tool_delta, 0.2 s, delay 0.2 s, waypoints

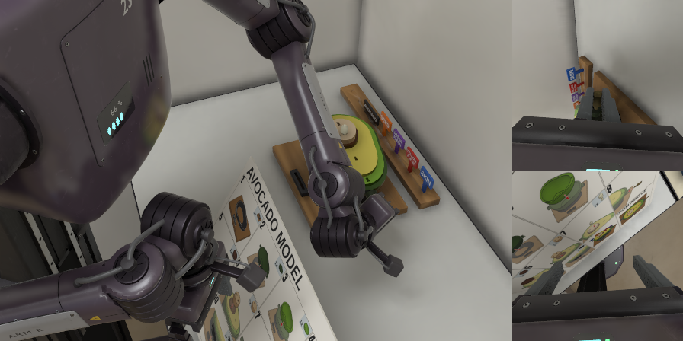R -100 757 449, 8 100 -3, -31 0 -95, 110. L 192 877 730, 49 58 65, -62 76 -21, 12. Base. Camera 955, -3 71 70, 100 5 0

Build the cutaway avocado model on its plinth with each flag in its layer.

R500500500 L496499503500500500488 B500499500
